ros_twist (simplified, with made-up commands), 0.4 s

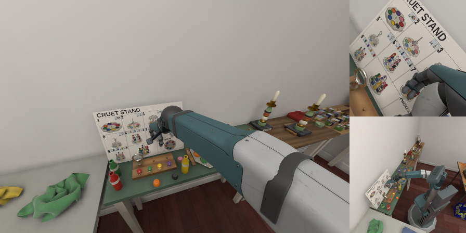R 338 472 167, 8 3 -100, 47 88 6, 43, tips 15 18 125, 24 76 125, 7 76 125. Base. Camera 19 214 570, 74 38 -55, 46 -89 0

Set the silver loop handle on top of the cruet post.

twist: {linear: {x: -0.125, y: 0.151, z: -0.044}, angular: {x: 0.06, y: 0.08, z: 0.22}}
gripper: {position: 0.042}
thumb: {thumb_x: 0.000, thumb_y: 0.000, thumb_z: 0.000}
index: {index_x: 0.000, index_y: 0.000, index_z: 0.000}
middle: {middle_x: 0.000, middle_y: 0.000, middle_z: 0.000}
cmd_vel: {linear: {x: 0.000, y: 0.000}, angular: {z: 0.000}}
